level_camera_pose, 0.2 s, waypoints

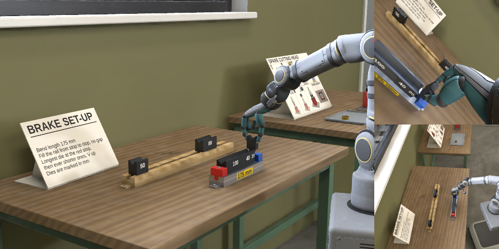R 198 393 1716, 0 100 -1, -81 1 59, 16, tips 13 19 104, 13 58 105, 6 37 53. Base. Camera 1358, 0 20 98, 100 0 0
R550598679500600499419501559016t500500500i500500500m500500500 B500500500

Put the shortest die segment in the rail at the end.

R549599679496600493419501559001t501515496i502486496
